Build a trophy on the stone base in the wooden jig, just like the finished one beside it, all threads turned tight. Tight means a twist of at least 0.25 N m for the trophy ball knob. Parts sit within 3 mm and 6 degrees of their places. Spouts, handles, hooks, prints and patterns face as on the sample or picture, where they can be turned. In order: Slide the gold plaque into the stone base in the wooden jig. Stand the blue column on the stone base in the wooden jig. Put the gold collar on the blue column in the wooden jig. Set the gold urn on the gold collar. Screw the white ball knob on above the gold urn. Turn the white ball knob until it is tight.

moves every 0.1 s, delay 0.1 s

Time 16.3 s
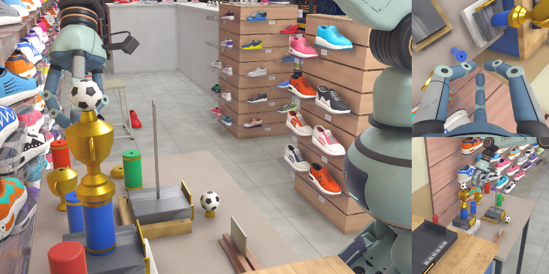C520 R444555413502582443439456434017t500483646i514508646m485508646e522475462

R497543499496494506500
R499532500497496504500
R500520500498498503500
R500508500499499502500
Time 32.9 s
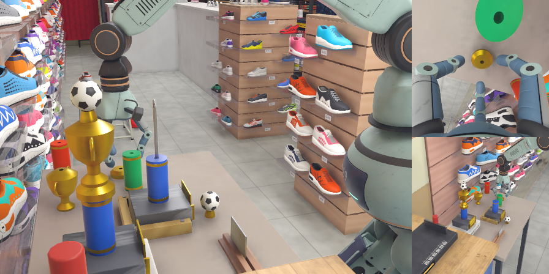C520 R448592476501600500401501484062t500461646i534520647m466519646e518479474

hold
hold
hold
R500500499
R499501498
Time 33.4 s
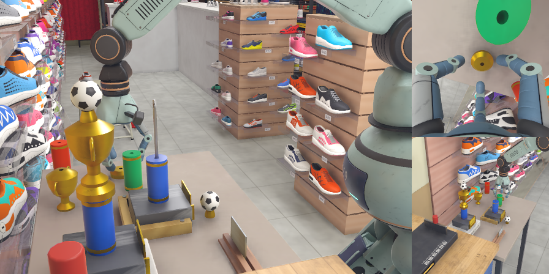C520 R448592476500600500401500484062t500461646i534520647m466519646e518479474

R499503498
R500505498500499500500
R500505498
R499504499
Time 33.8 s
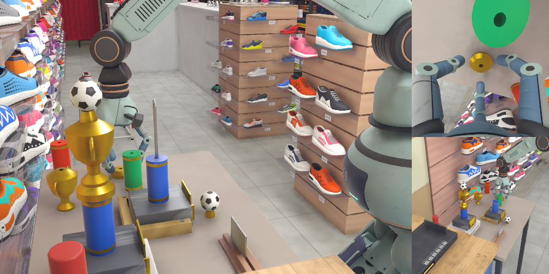C520 R447594475500600500401500483062t500461646i534520647m466519646e517480474

R499504499
R500505499
R500505499
R500505500
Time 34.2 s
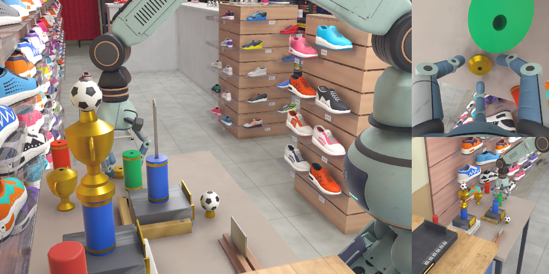C520 R447596475500600500401500483062t500461646i534520647m466519646e516482474

R500505500
R500505500
R500505500
R500505500
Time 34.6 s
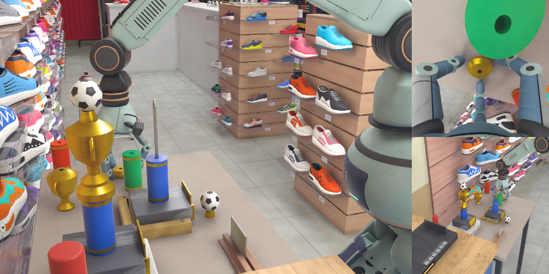C520 R447598475500600500401500483062t500461646i534520647m466519646e516483474

R500504500
R500500500
hold
hold
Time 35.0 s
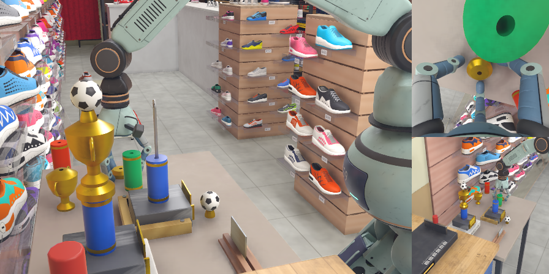C520 R447599475500600500401500483062t500461646i534520647m466519646e516483474

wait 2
Ri499500500
R500500501t500504500i495498500m504498500
Ri496498500
Ri496497500
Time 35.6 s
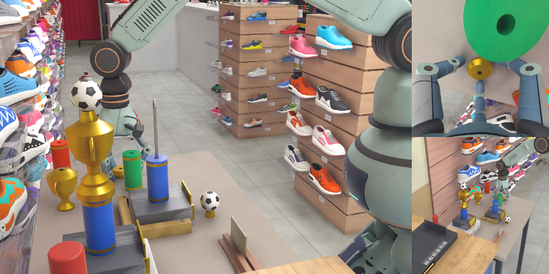C520 R447599475500600500401500483056t500464646i531518647m469518646e516483474

Rt500504500i496497500m504498500
Ri496497500m504498500
Rt500504500i496498500
Rt500504500i496498500m504498500
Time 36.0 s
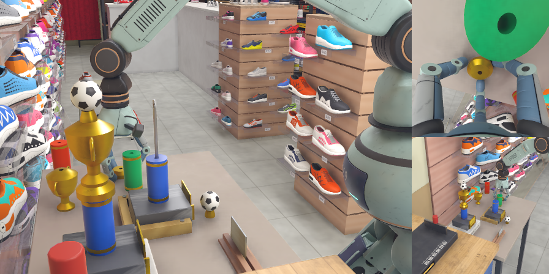C520 R447599475500600500401500483047t500468646i527515647m473516646e516483474

Ri496498500m504498500
Rt500499500i496498500m501500500
Rt500502499i495497498m504497498
Rt500508498i489494496m510494496
Rt500514495i484491492m516491493
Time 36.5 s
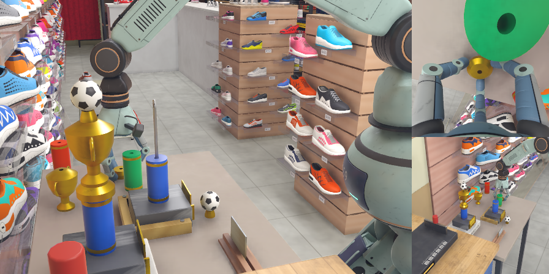C520 R447599475500600500401500483043t500470646i525514646m474514646e516483474

R500499500t500513496i485491493
R500493500500499500500
R500484499500498500500
R501471498500494500500
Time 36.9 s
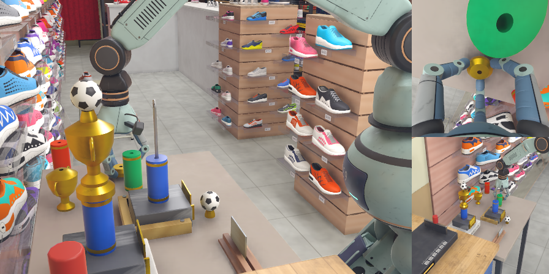C520 R447595475500600500402500481041t500471646i524514646m475514646e517481474

R503460496500489500500
R505452492500486500500
R506450488500484500500
R508450484500482499500
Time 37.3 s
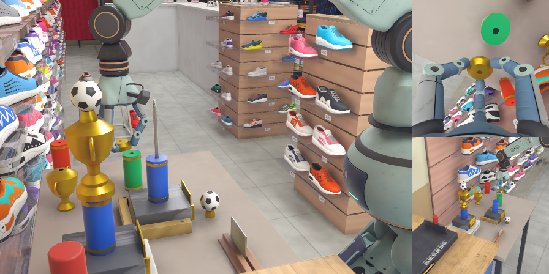C520 R449576471499600500407499462041t500471646i524514646m475514646e524470472

R510453482500482499500
R512456480500482500500
R513458477500482500500
R514460474500481499500
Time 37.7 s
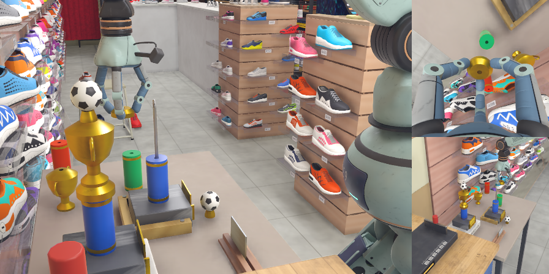C520 R454556462499600500421499438041t500471646i524514646m475514646e534460469

R516463472500481499500
R518466468500481500500
R520470464500482500500
R522475460500483499500
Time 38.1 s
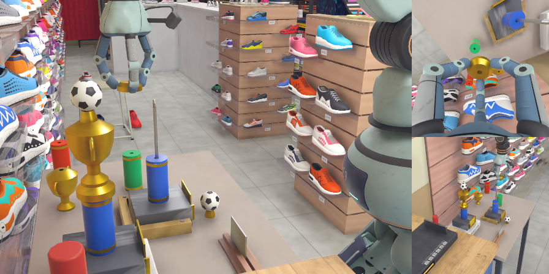C520 R462541449499600500442500419041t500471646i524514646m475514646e543452465

R523482459500483499500
R524492459500485499500
R521501463499488500500
R515505473499492500500
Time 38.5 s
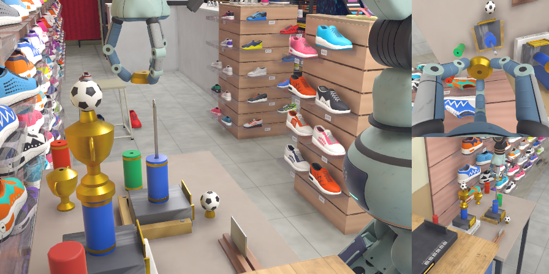C520 R472537431499600501461500408041t500471646i524514646m475514646e549449460

R509505485500495499500
R504503494
hold
R500500500499500500500
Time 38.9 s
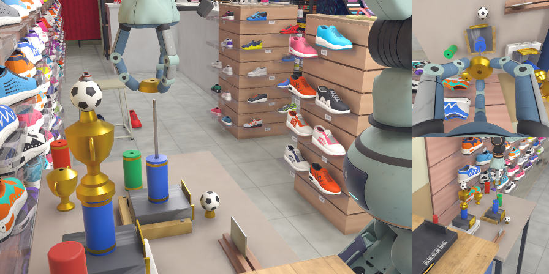C520 R474538427500600501465501406041t500471646i524514646m475514646e550449459

hold
hold
R500502500501500500500
R500505500502500500500
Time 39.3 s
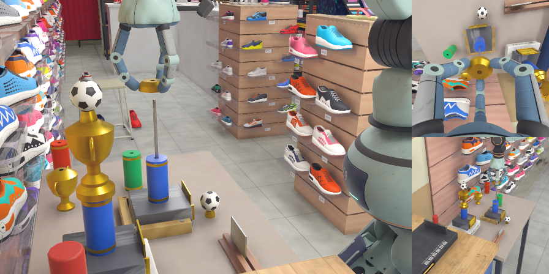C520 R474539427500600501466501406041t500471646i524514646m475514646e550449458

R500507500502500500500
R500507500502500500500
R500508500
R500509500
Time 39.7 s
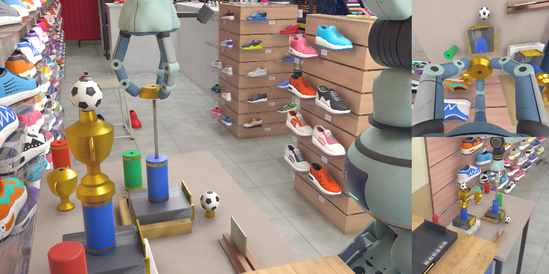C520 R474542427500600503466503406041t500471646i524514646m475514646e549450458

R500511500
R500515500
R500524500
R500532500
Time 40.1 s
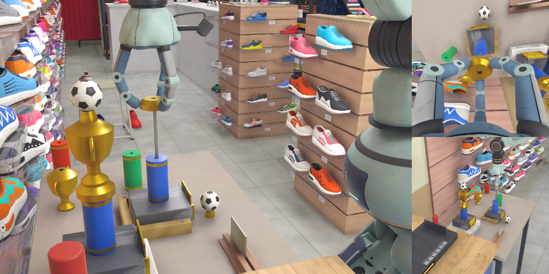C520 R474549427500600503465503406041t500471646i524514646m475514646e546451457

R500535500
R500535501
R500530501
R501524500
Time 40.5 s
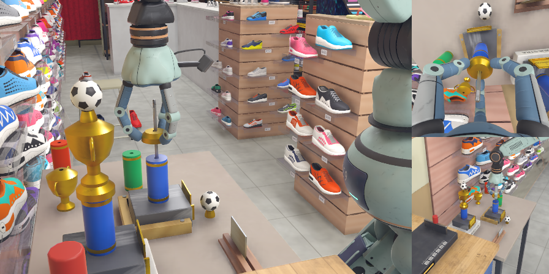C520 R474564427500600503465503406041t500471646i524514646m475514646e541456455

R500515500500500500500
R500510500
R500505500
hold
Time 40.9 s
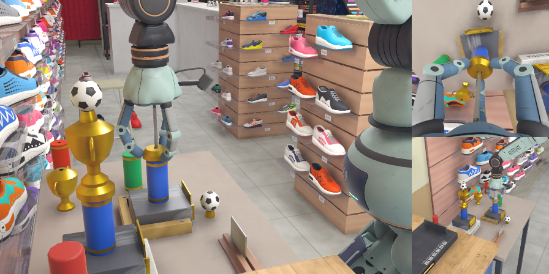C520 R474569427501600503465503406041t500471646i524514646m475514646e539457454

hold
Rt500509497i489494496m512494496
R500499500t500503499i496498499m504498499
R500494500t500499500i501500500m499500500
R499487500t500497500i503501500m497501500
